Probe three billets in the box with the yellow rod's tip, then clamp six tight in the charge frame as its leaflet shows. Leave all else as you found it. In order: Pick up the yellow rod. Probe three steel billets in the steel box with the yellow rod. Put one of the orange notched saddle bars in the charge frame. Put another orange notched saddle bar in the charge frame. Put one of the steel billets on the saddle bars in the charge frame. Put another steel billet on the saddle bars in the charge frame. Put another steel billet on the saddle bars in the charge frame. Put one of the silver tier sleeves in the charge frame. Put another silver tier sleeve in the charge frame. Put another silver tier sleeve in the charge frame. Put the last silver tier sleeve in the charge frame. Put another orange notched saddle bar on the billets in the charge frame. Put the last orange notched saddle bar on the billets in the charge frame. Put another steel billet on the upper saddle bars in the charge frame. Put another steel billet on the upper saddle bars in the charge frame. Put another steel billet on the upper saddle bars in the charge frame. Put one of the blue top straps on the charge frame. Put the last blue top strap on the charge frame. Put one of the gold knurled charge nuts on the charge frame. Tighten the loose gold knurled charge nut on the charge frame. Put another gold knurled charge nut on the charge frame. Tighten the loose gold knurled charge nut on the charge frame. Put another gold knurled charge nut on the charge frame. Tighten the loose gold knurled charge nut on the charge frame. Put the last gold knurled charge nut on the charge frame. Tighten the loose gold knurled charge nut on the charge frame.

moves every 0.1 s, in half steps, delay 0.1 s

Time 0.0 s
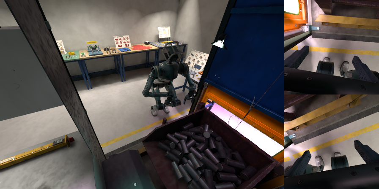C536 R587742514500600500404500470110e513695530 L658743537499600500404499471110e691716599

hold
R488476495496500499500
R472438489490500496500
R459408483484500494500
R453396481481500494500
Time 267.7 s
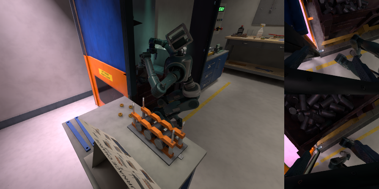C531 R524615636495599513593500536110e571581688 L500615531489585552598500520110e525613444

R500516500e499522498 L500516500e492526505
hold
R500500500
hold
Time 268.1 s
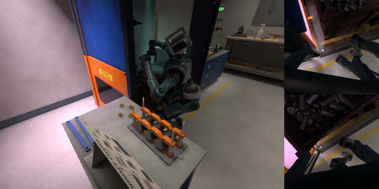C531 R524617636495599513593500536110e571583687 L500618531489585552598500520110e524616445

hold
hold
R474524515496518501500
R446546531493538500500
R429560541490550499500
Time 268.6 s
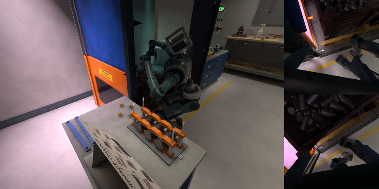C531 R520621638496599511596501527110e569586688 L500618530489585552598500520110e524616444

R426562541490552499500
R423564543490554499500
R425562542490554499500e476522496
R436554537491546501500e477516494
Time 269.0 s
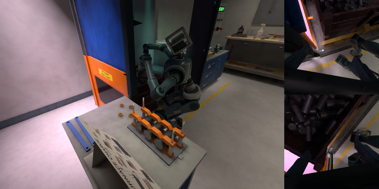C531 R507632646500600505600501494110e566591688 L500618531489585552598500520110e524616445

R451542527494534502500
R472522516497520502500
R490508507
hold
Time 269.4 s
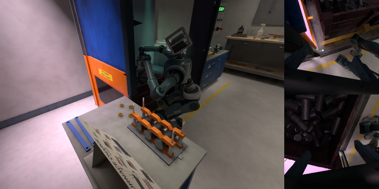C531 R496641652500600500595500468110e562594687 L500618531489585552598500520110e524616445

hold
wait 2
R500498500
hold
hold
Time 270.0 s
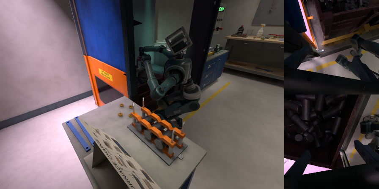C531 R496640652500600500595500468110e562594687 L500618531489585552598500520110e524616445

hold
R510530520496480501462
R521562539489458502500
R529584552485444503500
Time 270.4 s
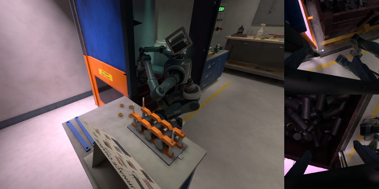C531 R497644654500600498597500477101e563595688 L500618530489585552598500520110e524616445

R531588554484438505500
R532592556484436505500
R531592559484436505500e543534515
R532592560486436504500
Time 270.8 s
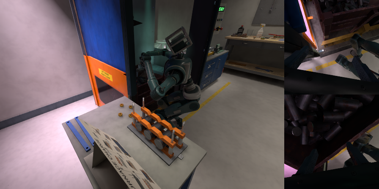C531 R504666667501599484596504528072e577607695 L500618531489585552598500520110e524616445

R533590557486438504500
R536592558484436505500
R534592559484436505500
R534590559484436505500
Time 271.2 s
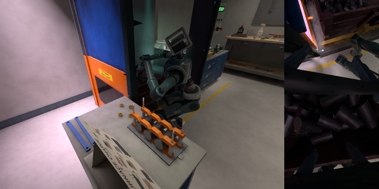C531 R511685680507596474574512567072e580614696 L500618531489585552598500520110e524617445

R536590558485434503500
R536590558486436504500
R533588557486438504500e468536487
R527572549488448503500e464528485
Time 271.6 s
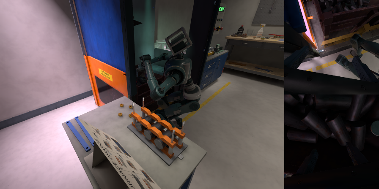C531 R517702691516594469541522589072e577620695 L500618531489585552598500520110e524617445

R520554535491460504500
R513530520495478503500
hold
hold
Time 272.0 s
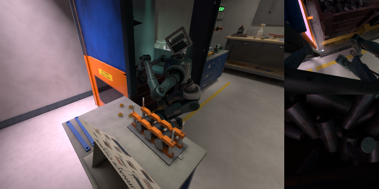C531 R521712697522592468518528594072e571626692 L500618531489585552598500520110e524616444

R497498499502500499500
R500500500
R502504499498500501494
R507524493492502510500
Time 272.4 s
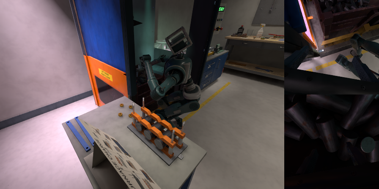C531 R521712697522592468518528594071e571626692 L500618531489585552598500520110e524616445

R510546486489504519500
R512556482487506520500
R511556481488506518500
R509552480493504512500
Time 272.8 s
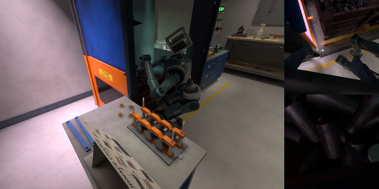C531 R523723694508591459517539590066e576631693 L500618531489585552598500520110e524616445

R506546480
R502536482498500501500
R501528487
R502524492
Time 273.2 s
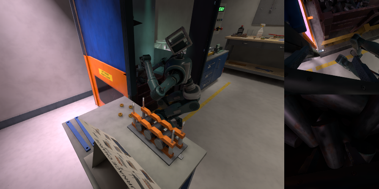C531 R524731690506590458517541590066e576635691 L500618531489585552598500520110e524616445

R502522489
R502522489
R502522489
R503524491
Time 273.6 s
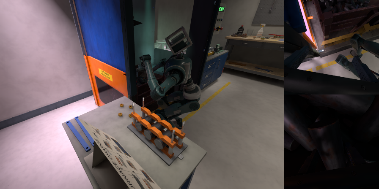C531 R524735688506590457517541590066e575637691 L500618531489585552598500520110e524616445

R505526490 L500500500
R506522494500500500460
R504510499500500500460
R504502502500500500460
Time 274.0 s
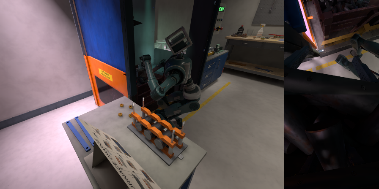C531 R524739686506590458517541590062e574639689 L500618530489585552598500520110e524616444

R504502502500500500490
R504502502500500500490
R504502502500500500490
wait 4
R499496503
R492490503
R487482502e488486503
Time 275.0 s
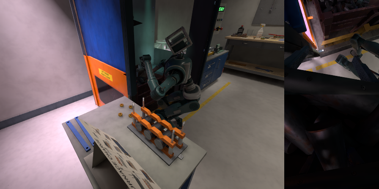C531 R524739686506590457517541590062e574640689 L500618531489585552598500520110e524616444

R481476503e485484503
R475468502e492484503
R472460501e493484504
R474452500e497482507
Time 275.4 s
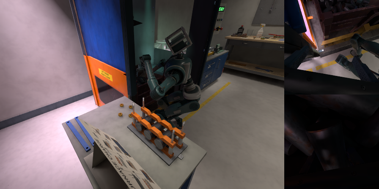C531 R522738686507591458517540590062e572639689 L500618531489585551598500520110e524616445

R477436505
R484438505
R486444507
R492448503
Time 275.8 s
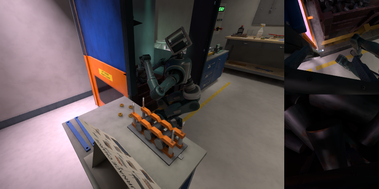C531 R518731686506591458517540590062e572635691 L500618531489585551598500520110e524616445

R492438503
R497438502
R494446502
R497462502
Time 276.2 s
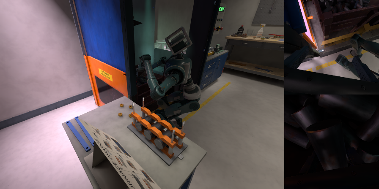C531 R517722686506591458517540590062e575630693 L500618531489585551598500520110e524616445

hold
R498478501
hold
hold
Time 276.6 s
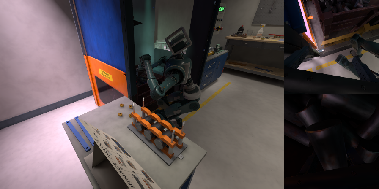C531 R517721686506591458517541590062e575630693 L500618531489585551598500520110e524616445

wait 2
R497476502
R495476503497500499500
R495476503
hold
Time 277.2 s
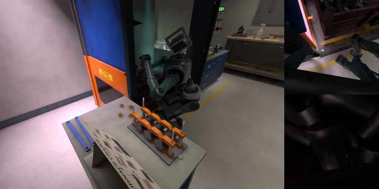C531 R517721686506590457517541590062e575630693 L500618531489585551598500520110e524616445

R498478501500500500500
hold
R499472503
R498462501
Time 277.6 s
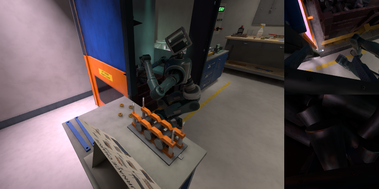C531 R517720686507590458517541590062e575630693 L500618531489585551598500520110e524616445

R496446501
R493428497498502501500
R493410497497502502500
R496394493e528454513
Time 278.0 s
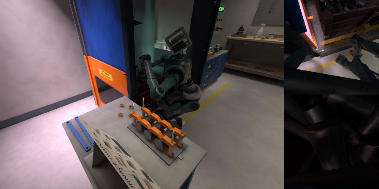C531 R517713685507590457518541589062e578627694 L500618531489585551598500520110e524616445

R495384492497502502500
R491376487
R491374482496502501500
R491374475
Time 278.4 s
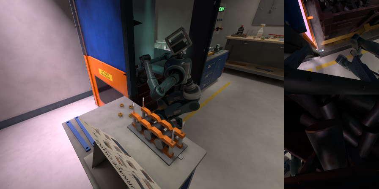C531 R517690682506589455519543588062e585618697 L500618531489585551598500520110e524616445

R492376469
R490376466
R489378462497502502500
R489380457
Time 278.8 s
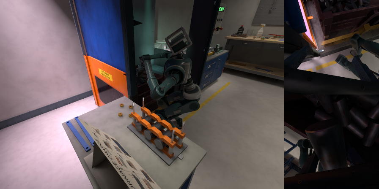C531 R516669675506589455520543588062e588614697 L500618531489585551598500520110e524616445

R490382452e496472498
R489384447497500502500e492472498
R490388444e489476498
R489390440497500502500e483476497
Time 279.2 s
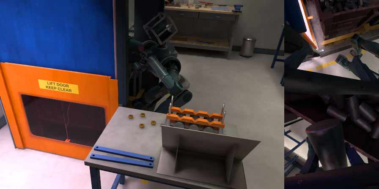C530 R428715759531589465468544584062e469674826 L489683640462585537570500571110e557682582

R529392440e484474484
R531394438496502500500e480474480
R531398436e478472476
R533402432494500500500e476464470
